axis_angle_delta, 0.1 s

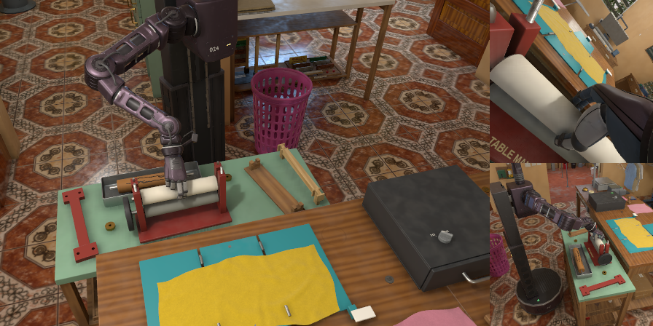R 462 -380 130, -2 -9 -100, 95 -30 1, 40, tips 13 11 105, 20 64 105, 5 64 105, -8 35 48, -18 34 44. Base. Camera 1332 -777 1080, -60 45 -66, 58 81 2

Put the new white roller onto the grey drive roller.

position: -0.2 0.0 -0.8; rotation: -0.09 0.76 -0.65 0.3; gripper: 2.6; thumb: 0.3 3.7 -1.2; index: -0.2 -2.2 -0.6; middle: -0.1 -2.1 -0.8; ring: 0.0 0.0 0.0; little: 0.1 0.0 0.1
